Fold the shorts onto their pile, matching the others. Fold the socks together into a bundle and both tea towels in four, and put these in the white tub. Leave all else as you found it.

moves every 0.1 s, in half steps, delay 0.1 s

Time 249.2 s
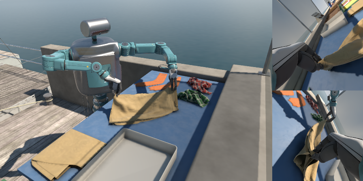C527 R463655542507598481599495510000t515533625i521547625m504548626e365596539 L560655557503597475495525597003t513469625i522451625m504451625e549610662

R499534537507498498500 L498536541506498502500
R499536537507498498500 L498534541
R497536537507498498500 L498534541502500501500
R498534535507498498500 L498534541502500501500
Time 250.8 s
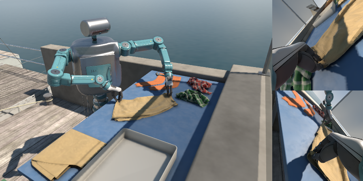C527 R462683571514599498598486512000t515533625i521547625m504548626e367621539 L559683588502599483491517598003t513469625i522452625m504451625e544604680

hold
hold
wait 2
Rt504535484i497481489m501490493 Lt506462483i497520489m501509494
Rt502516494i499502500m500505499 Lt504481493i499502498m500495499
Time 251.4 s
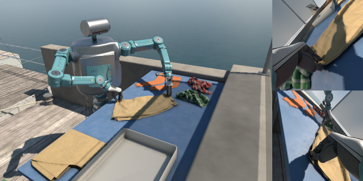C527 R463683572515599499598486513000t515533625i521547625m504548626e367622539 L558683589502599483491517598003t513469625i522452625m504451625e544604681

Rt501494499i500520501m500518500 Lt502504499i500480502m500484501
Rt501485500i500525501m500528502 Lt502513500i500475500m501480501
Rt500479501i500522499m501524499 Lt502517500i499476498m501483499
Rt500487501i500513499m500512499 Li499486498m500487499
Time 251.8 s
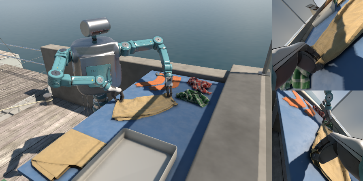C527 R463683572515599499598486512027t515526624i521567626m504570627e367622539 L559684589502599483491517598027t515475625i521432626m504434626e544604681

Rt500496501m500502499 Lt500504500i500496500m500493500
Rt500501500i500501500 Li500501501
Rt500501500
hold
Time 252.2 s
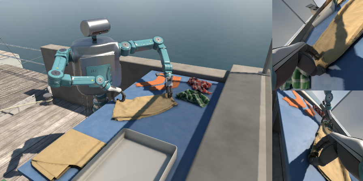C527 R463683572515599499598486512041t515519625i521575625m504575626e367622539 L559684589502599483491517598042t515482625i521425626m504425625e544604681

Li500501500
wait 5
R496498499 L501498504
R492492500501500504500 L502492509502500501500
R489486497502500507500 L498484514504500501500
R488478492504498507500 L495478515506500502500e492496521
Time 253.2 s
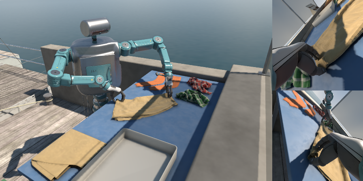C527 R461682571513599499598487512041t515519625i521575625m504575626e367621539 L559682590502599484491516598042t515482625i521425626m504425625e544603681

R484470485503498505500 L493470517506500500500e489494522
R482462478501496504500 L491462516506500500500
R476458468501496504500 L485458516508500500500
R473450457501494504500 L485450514508500500500
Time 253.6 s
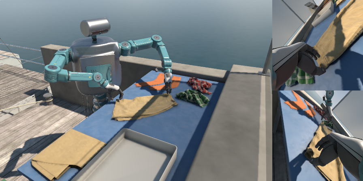C527 R457674567509600501599491515041t515519625i521575625m504575626e363610538 L556674594501599489491511599042t515482625i521425626m504425625e541600687

R471452452499494504500 L484452518508500500500
R469460449499494504500 L484458518506500502500
R470466447499492504500 L484464520503498503500
R470468445499492502500 L484464520504496501500
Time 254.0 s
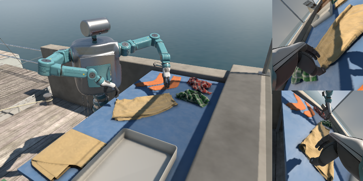C527 R451666557506600501598494519041t515519625i521575625m504575626e358602538 L553666598501600494491506599042t515482625i521425626m504425625e538598691

R469468445499494502500 L483466522
R467470442501494504500 L483466522502498501500
R468472440499494504500 L485468523502498501500
R468474440499494504500 L485470523504496501500
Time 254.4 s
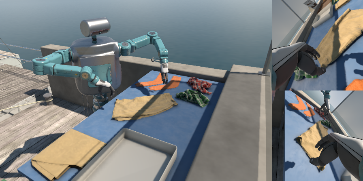C527 R445660545504600501597496524041t515519625i521575625m504575626e350601539 L550659602501600495488505599042t515482625i521425626m504425625e534595696

R466474438499494502500 L485472523
R465476435499494502500e482498503 L485474523502496501500
R466480433499494504500 L485478523
R466484431499494504500 L487480523504498501500
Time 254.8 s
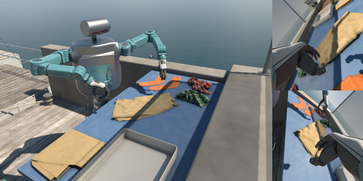C527 R437654532503600501596497528041t515519625i521575625m504575626e345602539 L547653607501600497486503599042t515482625i521425626m504425625e529592701

R468486434499494502500 L487484523504498501500
R470492439499494502500 L487488521502498501500
R474494446499494504500 L489492517502498501500
R478496456 L493494515502498501500
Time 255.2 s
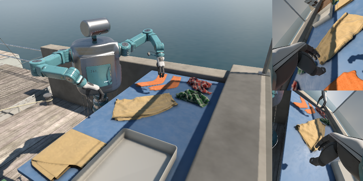C527 R430652517501600500594499533041t515519625i521575625m504575626e346603539 L543649612500600499484501599042t515482625i521425626m504425625e524590706

R483498466499498502500 L495498511502498501500
R487500473 L495498509
R493500483 L496500505
R498500493
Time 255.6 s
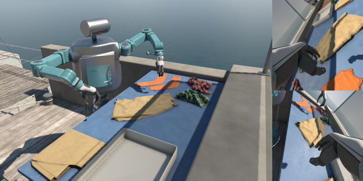C527 R427651511500600500594500534041t515519625i521575625m504575626e347604539 L542649614500600500483500599042t515482625i521425626m504425625e522589707

hold
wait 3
R501500498
hold
hold
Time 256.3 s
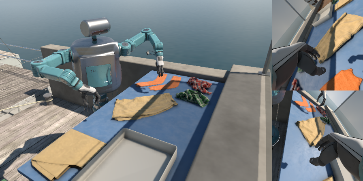C527 R427651510500600500594500534041t515519625i521575625m504575626e347604539 L542649614500600500483500599042t515482625i521425626m504425625e522589707

hold
B500498502
B501495507
B502489515
B503483524
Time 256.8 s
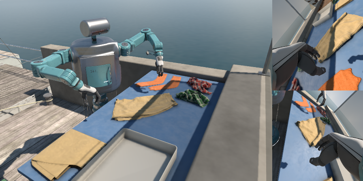C527 R429651510500600500593500536041t515519625i521575625m504575626e348604536 L541649616500600500481500598042t515482625i521425626m504425625e519589708

B503478532
B504473539
B505467546
B507463552
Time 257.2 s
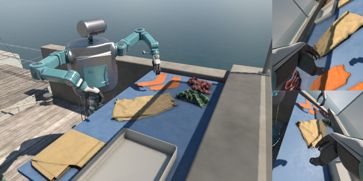C527 R435651507500600500588500547041t515519625i521575625m504575626e352604524 L534649626500600500470500595042t515482625i521425626m504425625e501589715

R499500498 B508459558
B508455563
B509452569
B510449573
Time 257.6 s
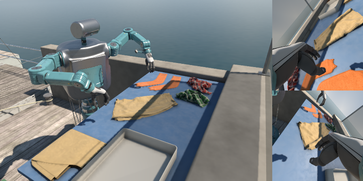C527 R444651504500600500580500561041t515519625i521575625m504575626e358604510 L522649638500600500454500589042t515482625i521425626m504425625e480589720

B511447576
B511445578
B511444580
B511443582
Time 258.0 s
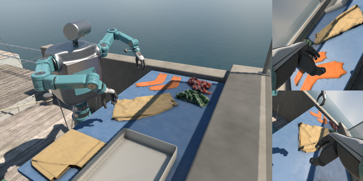C527 R458651504500600500563500578041t515519625i521575625m504575626e372604489 L502649652500600500435500576042t515482625i521425626m504425625e442589722

B512443582
B512443581
B511444579
B511446577
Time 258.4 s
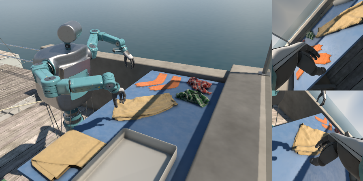C527 R474651507500600500539500592041t515519625i521575625m504575626e398604467 L475649662500600500416500554042t515482625i521425626m504425625e393589710

B510448575
B510451571
B509454566
B508457561
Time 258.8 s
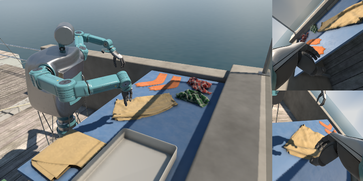C527 R484651511500600500520500598041t515519625i521575625m504575626e415604459 L455649664500600500407500537042t515482625i521425626m504425625e369589698

B507461556
B506465550
B505470542
L499500502 B504475535
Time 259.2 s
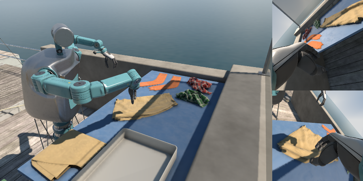C527 R492651517500600500504500600041t515519625i521575625m504575626e434604454 L438649663500600500402500521042t515482625i521425626m504425625e347589681

B503481528
B502486520
B501492512
hold
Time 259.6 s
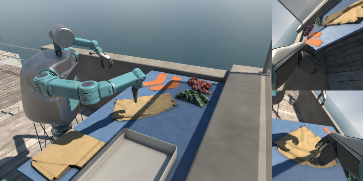C527 R495651520500600500496500600041t515519625i521575625m504575626e444604453 L430649661500600500401500513042t515482625i521425626m504425625e336589670

hold
hold
hold
Rt500499500i500501501 L501500498
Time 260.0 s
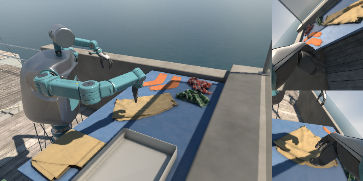C527 R495651521500600500496500600041t515519625i521575625m504575626e444604453 L430649662500600500401500513042t515482625i521425626m504425625e336589670

R502500501500502500500t500494500i500506501m500506500 L507500496t500505500i500494500m500494500
R502502501500506500500i500506500 L515500492t500506500
R504502499500508500500t500495500 L522502488
R507504498500512500500 L528502483500498500500
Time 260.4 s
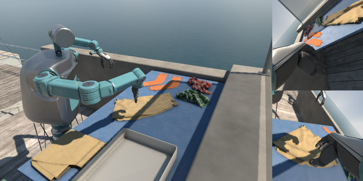C527 R496651520500600500499500600052t515513625i521580625m504581626e444604452 L433649660500600500401500513052t515487625i521420626m504419625e339589672

R509504498500514500500 L538504478
R509504498500516500500 L545504474
R511506499500520500500 L553506470500498500500
R511508499500524500500 L558506467
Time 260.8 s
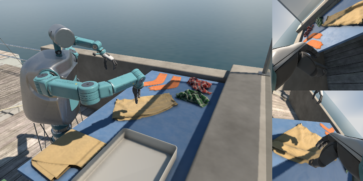C527 R497652520500600500509500600054t515513625i521581625m504581626e444604451 L441650655500600500401500512054t515488625i521419626m504419625e346590675

R511508499500524500500 L560506466
R511506499500524500500 L560506466501498498500
R511508499500524500500 L558508465
R510508501501524498500 L558508467500498500500
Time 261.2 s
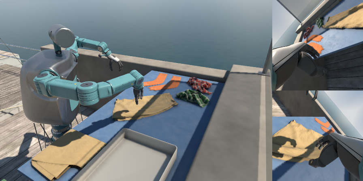C527 R500654520499600500529500596054t515513625i521581625m504581626e442603449 L455651647500600500401500511054t515488625i521419626m504419625e365598682

R510508501501524498500e495488494 L556508467500498500500
R508508500500524500500e497486497 L553508468
R508508500500524500500e497488497 L553508468500498500500
R508508502500524500500 L553508468500496500500
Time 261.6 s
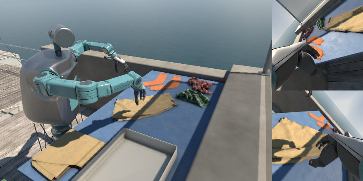C527 R502656520500600500544500590054t515513625i521581625m504581626e442601449 L465653641499600500400499510054t515488625i521419626m504419625e377605683

R507508504500522500500 L548508464
R503508503500522500500 L544508459501496498500
R503506503500522500500 L538510451
R505506504500522500500 L534510443500496500500
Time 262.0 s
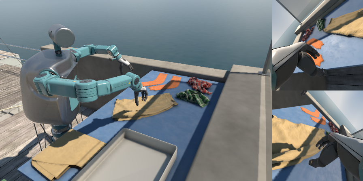C527 R503657521500600500560500580054t515513625i521581625m504581626e442599449 L476655632500600500400500507054t515488625i521419626m504419625e396616679

R505508504500522500500 L530510436500496500500e564524473
R505508506501520498500 L524510432
R503506505501520498500 L522508427501496498500
R503508505500522500500e503486509 L520510427
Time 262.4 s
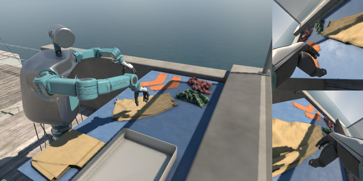C527 R504659522500600500570500571054t515513625i521581625m504581626e442598450 L482657620500600500400500504054t515488625i521419626m504419625e406620675

R505510506500522500500e505488512 L519512424500496500500
R505508506500522500500e505490512 L517512424500496500500
R505510504500522500500e505494512 L516512425500496500500
R505512504500522500500 L515516427500496500500
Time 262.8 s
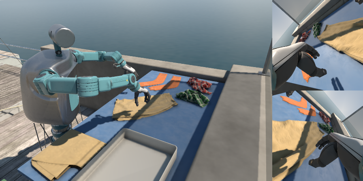C527 R505661523500600500581500559054t515513625i521581625m504581626e443595452 L486659603500600500400500501054t515488625i521419626m504419625e419626665

R505512506500522500500 L518516432
R505514506500522500500 L520518435500496500500
R507516506500522500500 L522518442
R507518506500522500500 L526522449500496500500
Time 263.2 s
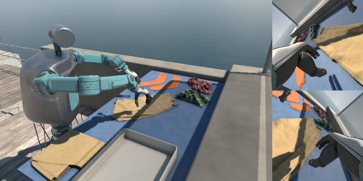C527 R506664524500600500589500545054t515513625i521581625m504581626e444595454 L490663589499600500400499498054t515488625i521419626m504419625e430630653

R508522507500520500500 L529526459501494498500
R510528509500518500500 L534532464501490498500
R512542508500518500500 L534544469498488499500
R512554508500516500500e515528527 L531554474498486499500
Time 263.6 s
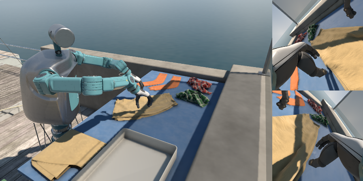C527 R508669526500600500595500531054t515513625i521581625m504581626e446598458 L496669580500600500400500493054t515488625i521419626m504419625e436633643

R509556505500510500500e510526522 L517556484500490500500e506520475
R503550503501506498500e506526514 L506548493501494498500e499516489
R499542502 L502540499
R500536500500500500500 L500538500
